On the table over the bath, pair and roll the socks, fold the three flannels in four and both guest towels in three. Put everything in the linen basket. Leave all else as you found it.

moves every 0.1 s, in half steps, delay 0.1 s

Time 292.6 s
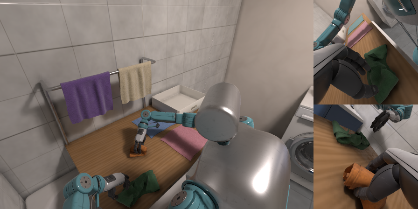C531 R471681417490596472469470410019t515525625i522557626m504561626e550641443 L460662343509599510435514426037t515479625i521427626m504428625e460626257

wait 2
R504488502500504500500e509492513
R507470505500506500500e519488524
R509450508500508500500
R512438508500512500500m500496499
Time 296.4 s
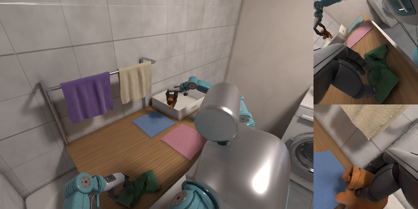C531 R523638505477596513418473550017t512525625i522554626m504558626e620619465 L460662343509599510435514426037t515479625i521427626m504428625e460626257

R508502578503516500500
R506504578501514499500
R504504577500512500500
R501504577501512501500
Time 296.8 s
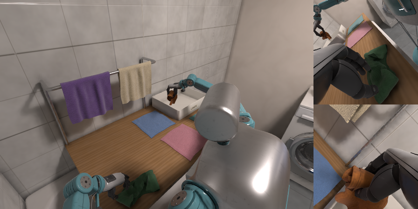C531 R524638521478596516423473558017t512525625i522554626m504558626e614620466 L459662343509599510435514426037t515479625i521427626m504428625e460626257

R500506578503512500500e461492505
R498506579501514499500
R496506579501516499500i499493498
R493510576501516501500
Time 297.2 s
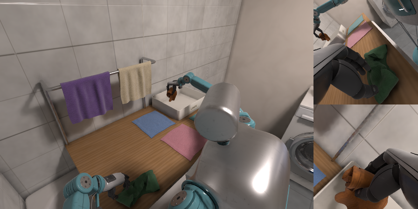C531 R524640538480596518429474566017t512525625i522554626m504558626e602618468 L460662343509599510435513426037t515479625i521427626m504428625e460626257

R487518573501518501500
R482530564503518500500i499492497
R481550544503512500500
R484566525
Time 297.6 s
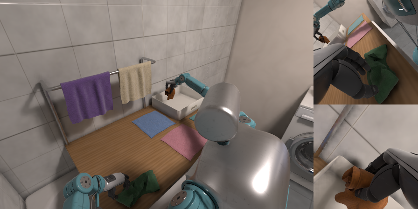C531 R521647551481596520437473573016t512525625i521553626m504558626e586617466 L459662343509599510435513426037t515479625i521427626m504428625e460626257

R489568512 L501500501
R493560507
R496546504
R499532501
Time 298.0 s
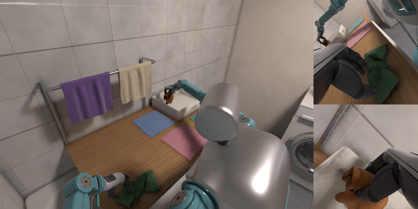C531 R520659553482596520437473573016t512525625i521553626m504558626e581622465 L460662343509599510435513426037t515479625i521427626m504428625e460626257

R499516501
hold
hold
hold
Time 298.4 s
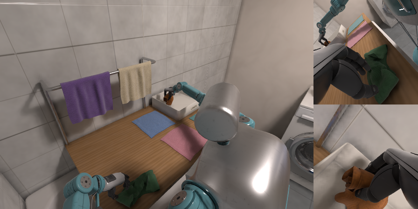C531 R519661553482596521437472573016t512525625i521553626m504558626e580623465 L460662343509599510435514426037t515479625i521427626m504428625e460626257

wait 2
R500500500500502500500
R499500501
R491502505504500502500
R487504506507500505500
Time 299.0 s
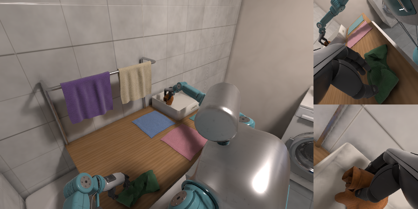C531 R519661554482596521438472573016t512525625i521553626m504558626e579623464 L460662343509599510435514426037t515479625i521427626m504428625e460626257

R492516500509500508500
R502526493508500509500
R511532485505500506500
R514530480
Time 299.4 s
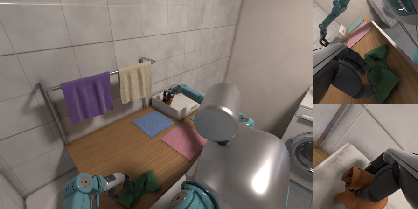C531 R518665553477594527439465571016t512525625i521553626m504558626e588629466 L460662344509599510434514426037t515479625i521427626m504428625e460626257

R516530475503500503500
R515530478e549512501
R512522484
R506512489
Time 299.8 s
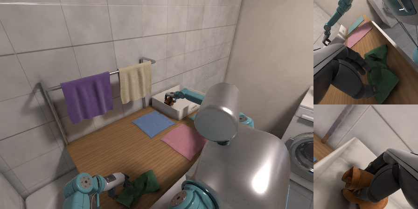C531 R521672549476593528440463570016t512525625i521553626m504558626e598632466 L460662344509599510435514426037t515479625i521427626m504428625e460626257

hold
hold
hold
R501504499
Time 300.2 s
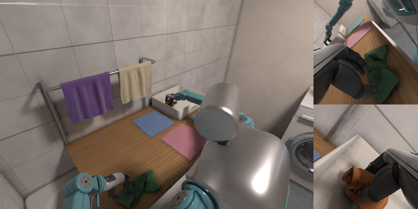C531 R522673548476593528440463571016t512525625i521553626m504558626e599633466 L460662343509599510435514426037t515479625i521427626m504428625e460626257

R502508496497500497500
R502514496493500495500
R500518497491500492500
R499520501488500489500
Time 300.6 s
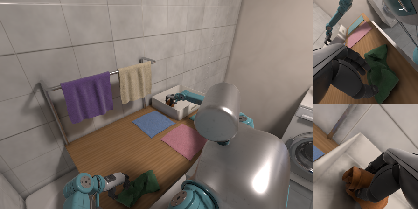C531 R522676547479595524438468572016t512525625i521553626m504558626e597633466 L460662343509599510435514426037t515479625i521427626m504428625e460626257

R497518503487500488500
R496512504488502489500
R497508503493502493500
R499504501497500497500
